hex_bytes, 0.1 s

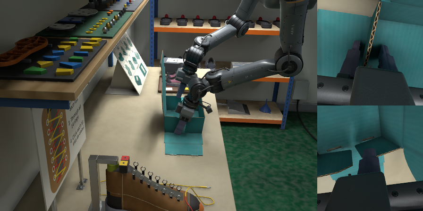R 107 650 1562, -31 95 1, -95 -31 3, 0. L 95 720 1343, -34 94 3, 9 0 100, 35. Base. Camera 739, 1 41 91, 100 -1 0

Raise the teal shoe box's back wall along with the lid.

79C8077708247EF8B8FF77F47FF805800800800FE9800800800
